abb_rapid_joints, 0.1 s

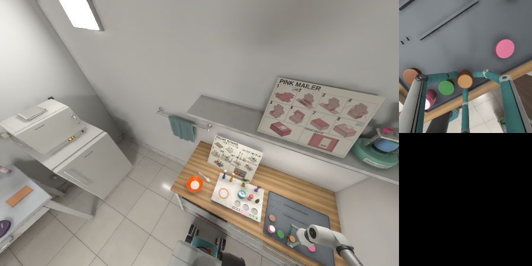R joints 80 91 -112 97 -95 58 -17, 335 -523 28, 0 0 -100, -91 -42 0, 38, tips 0 -27 199, 22 13 199, -21 12 199. Torso joints 441. Base. Camera 52 16 1164, 62 25 -74, 36 -93 -1
MoveAbsJ [80.4,91.4,-112.4,97.4,-95.1,57.7,-17.4], vmax, fine, tool0;
g_MoveTo 38.3;
Set_thumb [0.0,-26.8,198.6];
Set_index [22.3,12.7,199.0];
Set_middle [-20.9,12.4,199.1];
Set_torso [440.5];
Set_base [0.0,0.0,0.0];

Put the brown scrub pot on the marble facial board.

MoveAbsJ [80.9,92.0,-111.7,98.1,-95.3,58.9,-17.3], vmax, fine, tool0;
g_MoveTo 23.9;
Set_thumb [0.0,-13.4,195.2];
Set_index [5.4,3.3,193.7];
Set_middle [-3.6,2.2,193.5];
Set_base [0.0,0.1,0.0];
